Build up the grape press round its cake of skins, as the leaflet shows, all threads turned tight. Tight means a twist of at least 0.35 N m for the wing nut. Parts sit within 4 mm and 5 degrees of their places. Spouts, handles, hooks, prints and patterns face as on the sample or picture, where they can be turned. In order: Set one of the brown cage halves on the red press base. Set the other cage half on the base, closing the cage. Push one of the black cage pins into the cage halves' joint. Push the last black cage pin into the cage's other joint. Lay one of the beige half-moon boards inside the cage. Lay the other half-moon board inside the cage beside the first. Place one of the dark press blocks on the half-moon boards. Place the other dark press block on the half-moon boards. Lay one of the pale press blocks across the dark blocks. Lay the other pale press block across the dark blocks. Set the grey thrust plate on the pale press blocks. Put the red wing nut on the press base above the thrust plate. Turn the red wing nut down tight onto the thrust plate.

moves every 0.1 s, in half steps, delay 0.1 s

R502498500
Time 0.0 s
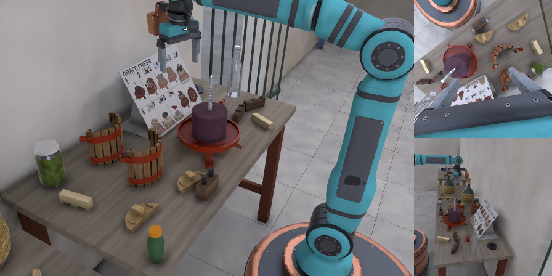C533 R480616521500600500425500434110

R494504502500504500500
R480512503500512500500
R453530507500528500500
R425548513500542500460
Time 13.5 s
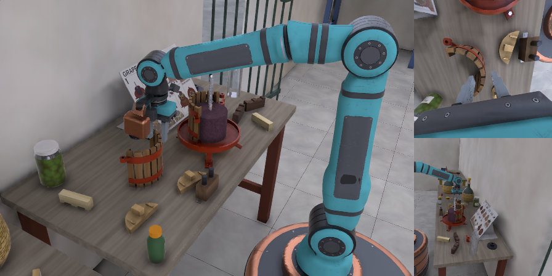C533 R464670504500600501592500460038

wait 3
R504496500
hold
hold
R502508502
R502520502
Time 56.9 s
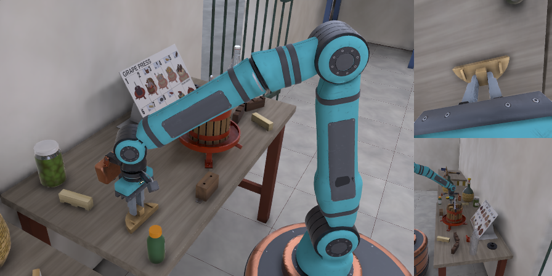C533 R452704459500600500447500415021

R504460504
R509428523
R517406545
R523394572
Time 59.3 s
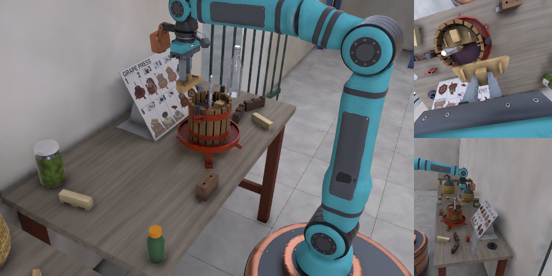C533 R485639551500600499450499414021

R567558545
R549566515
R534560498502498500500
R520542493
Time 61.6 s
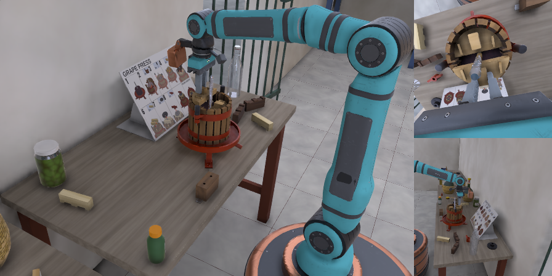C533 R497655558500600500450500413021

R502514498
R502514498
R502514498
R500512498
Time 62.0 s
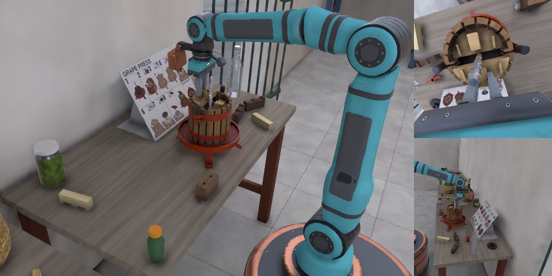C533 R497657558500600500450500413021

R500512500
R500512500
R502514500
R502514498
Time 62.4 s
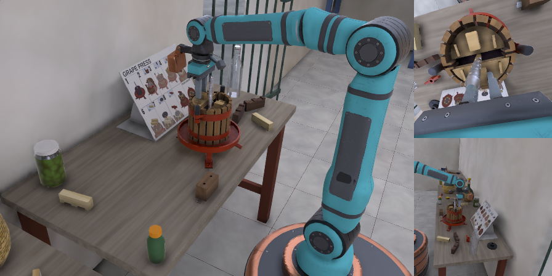C533 R497660558500600500450500413021

R502512498
R502512498
R502512498
R502514500
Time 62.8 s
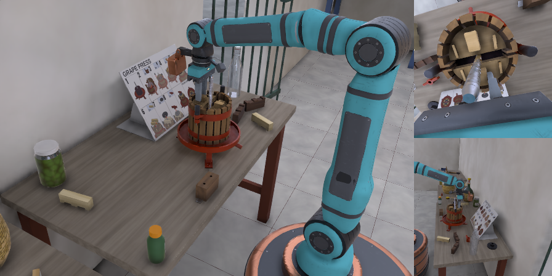C533 R497662558500600500450500413021

R502512500
hold
hold
hold
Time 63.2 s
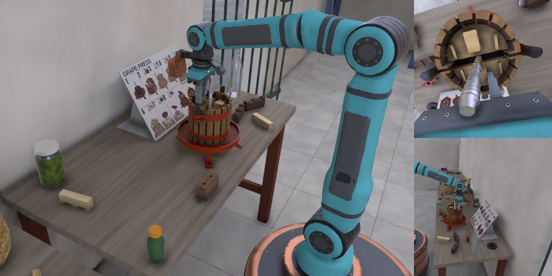C533 R497664558500600500450500413021

R500500498500500500513
hold
hold
hold
hold
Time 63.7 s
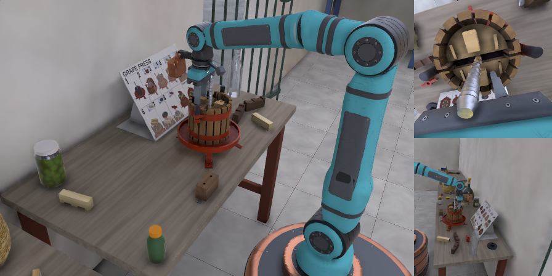C533 R497664558500600500450500413034

hold
R502480498
R502460500
R502434502
R503418508500498500500
R512412535500488500500
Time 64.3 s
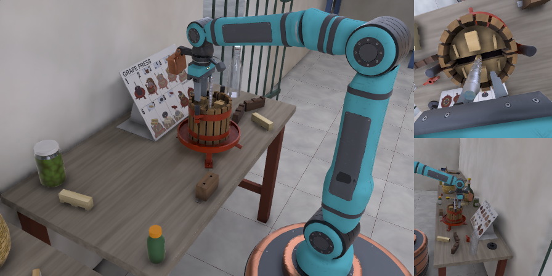C533 R497660558500600500450500413034

R522418568500478500517
R540444597500468500500
R559474612500462500500
R575502615500458500500
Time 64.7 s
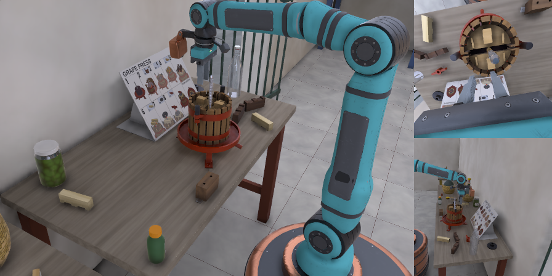C533 R499647566500600500459500409034

R583524612500456498500
R587540608502456498500
R587550604502456498500
R590556600502456500500
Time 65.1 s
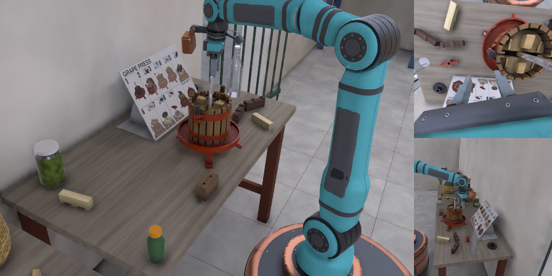C533 R511649585500600499481499402051

R590562596500454500500
R588566594500454500500
R588568592502452498500
R586570590502452498500
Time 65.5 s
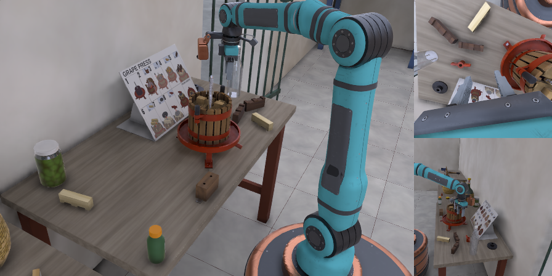C533 R525659601499600499506499400051

R586572588502452498500
R583580586500452500500
R579586581500452500500
R568594569500458500500
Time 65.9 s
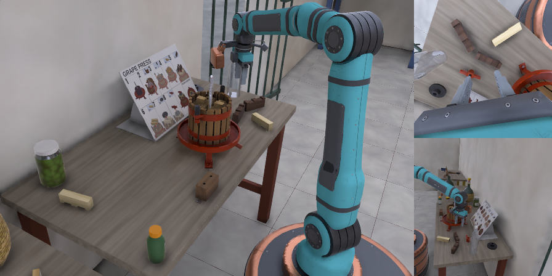C533 R539671615500600500532500405051

R553596554502466500500
R534586532
R517570515502490498500
R506546502
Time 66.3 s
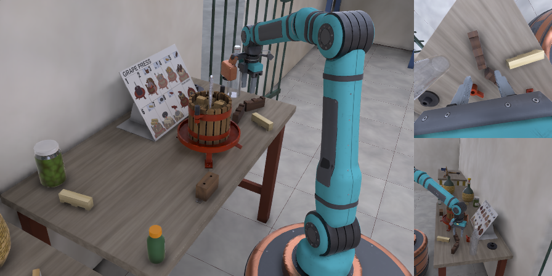C533 R548686625499600499551500414051

R500526498
hold
R500504498
hold
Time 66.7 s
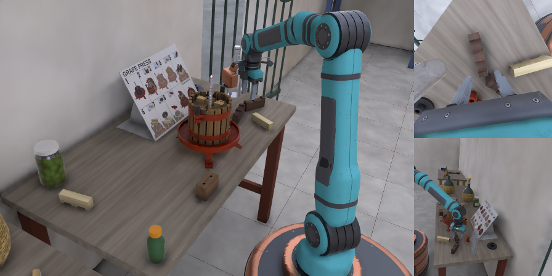C533 R549693626500600500552500415051

hold
hold
R500510498
R500524498
R500540498
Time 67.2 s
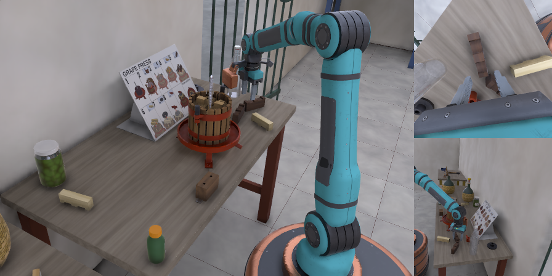C533 R549693626500600500552500415051

R500546498
R500542498
R500534498
R500520498
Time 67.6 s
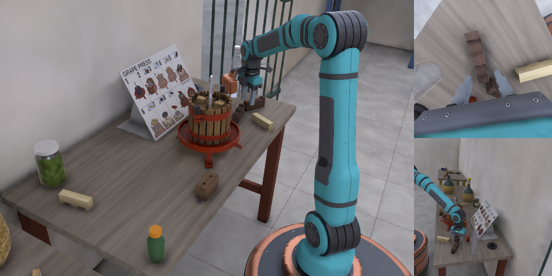C533 R549700626500600500552500415051

hold
hold
R500498498500500500460
R500498498500500500460
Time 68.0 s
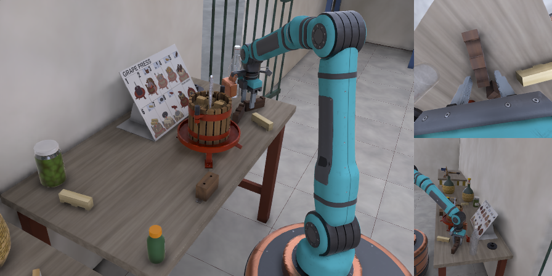C533 R549703626500600500552500415051

R500498498500500500460
R500498498500500500476
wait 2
R498480498
R498458498
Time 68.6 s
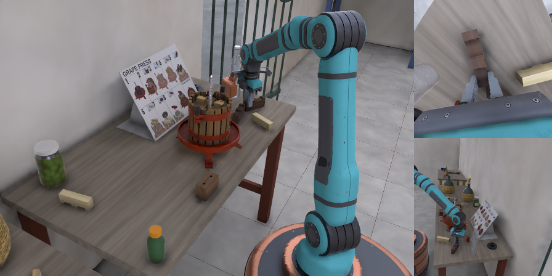C533 R549703626500600500552500415023

R496420494502502500500
R493390488502506500500
R484370475500514500500
R474364464500522500500
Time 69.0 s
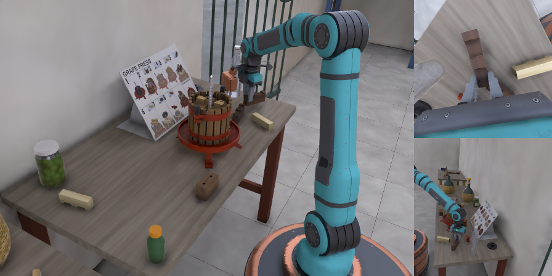C533 R548694625500600500551500414023

R461368449500530500500
R452378437500538500500
R443392424500544500500
R437404418500548500500
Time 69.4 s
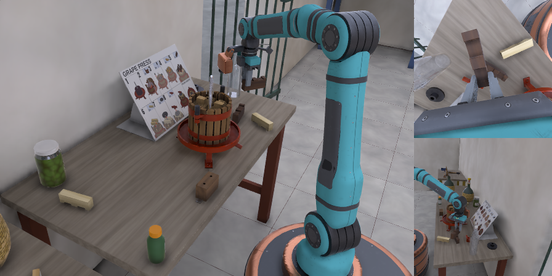C533 R543673619500600500538500408023

R434416413500550502500
R430422409500550502500
R428424407500550502500
R424422403500548500500
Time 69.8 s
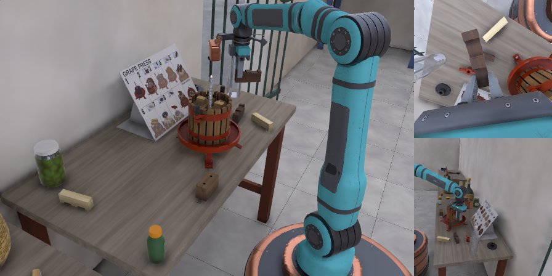C533 R533659606500600500512500401023

R422422401498546500500
R422422399498544500500
R421426397498542502500
R419436392500542502500
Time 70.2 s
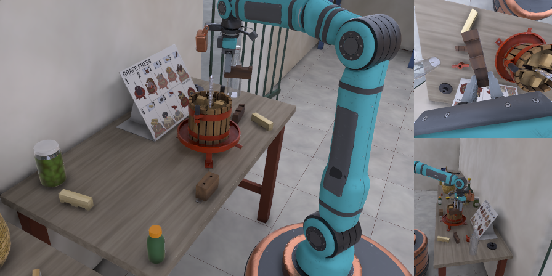C533 R521647591500600500486500401023

R417456390500544502500
R419486390500544500500
R432520407500540500500
R449548426500530500500
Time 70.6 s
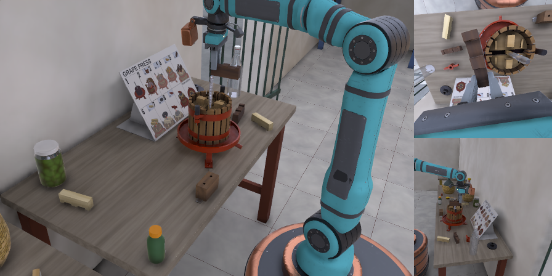C533 R508640574500600500463500407023

R467562452500518502500
R482560471
R493544484
R499528492
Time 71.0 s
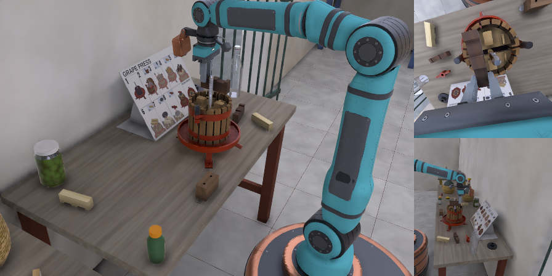C533 R501648564500600501451501413023

hold
hold
hold
hold
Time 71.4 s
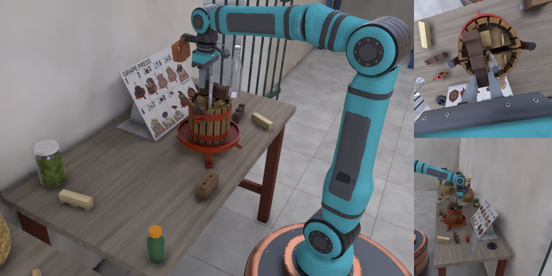C533 R500652563500600500450500413023

hold
R500502498
R500508500
R500512500
R502514500
R502514498
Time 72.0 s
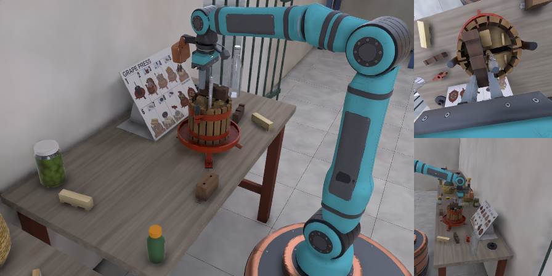C533 R500653563500600500450500413023

R502512498
R502512498
R502512500
R502514500
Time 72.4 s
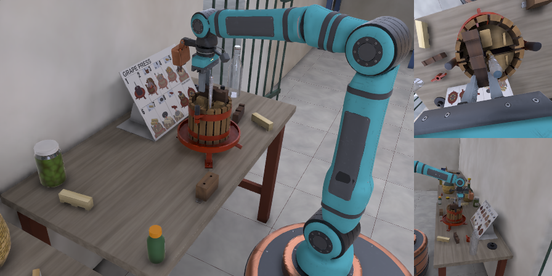C533 R500656563500600500450500413023

R500514500500502500500
R500512498
R502512498
R502508498
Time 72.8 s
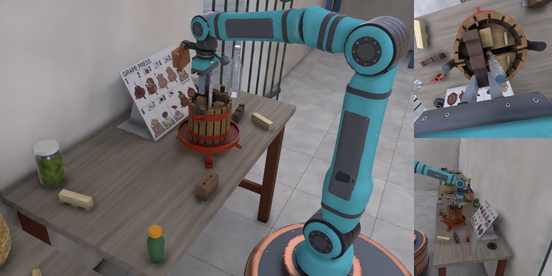C533 R500658563500600500450500413023

hold
hold
hold
R502500498500500500510
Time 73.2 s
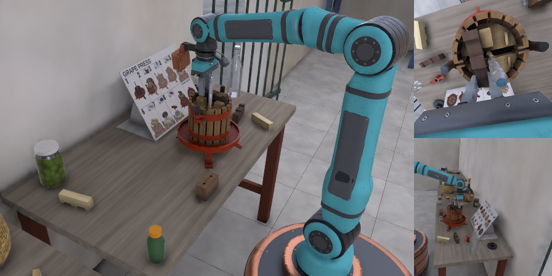C533 R500659563500600500450500414023

R502500498500500500509
hold
hold
hold
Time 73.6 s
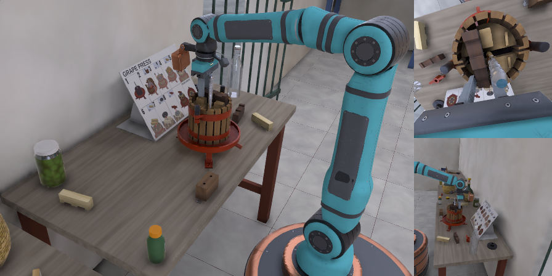C533 R500660563500600500450500414032

hold
R500478500
R502458500
R505432508500508500500
R515418523500518500500
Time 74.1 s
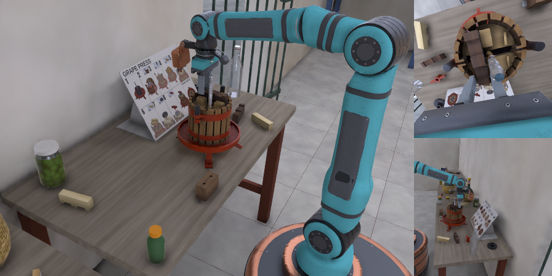C533 R500656563500600500450500414032

R533422552500540500500
R555442582500558500518
R571476603500568500500
R585508612500570500500
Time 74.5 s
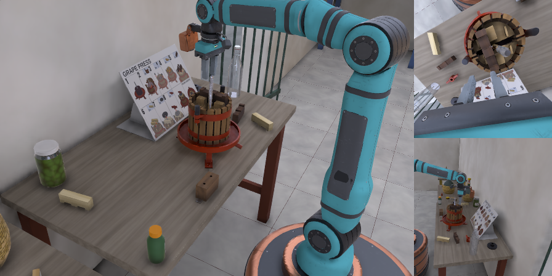C533 R505645572500600500432500427045

R587538610502568500500
R589558606502566500500
R588574600502566500500
R584582596500566498500
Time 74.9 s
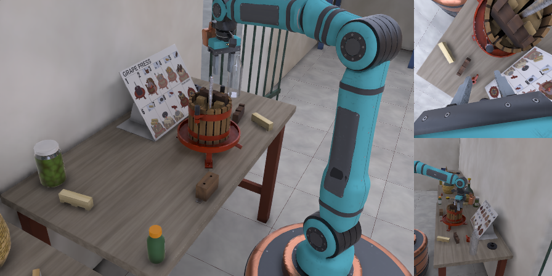C533 R519651590499600500410499457050

R580590591500570498500
R576598589500572498500
R573604585502574498500
R569610579502574498500
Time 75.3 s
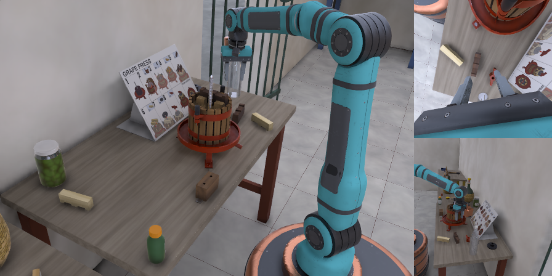C533 R531665605500600499400500494050

R560614566502568500500
R549614553502558500500
R532600534502538500500
R517582517
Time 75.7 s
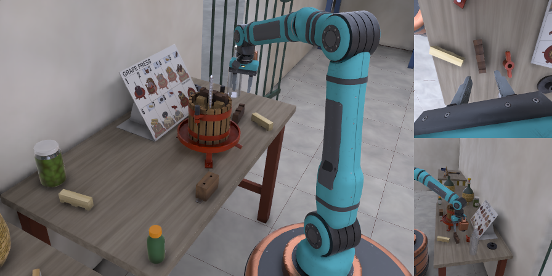C533 R540683615499600500405500530050

R506554504
R502532498
R500514498
hold
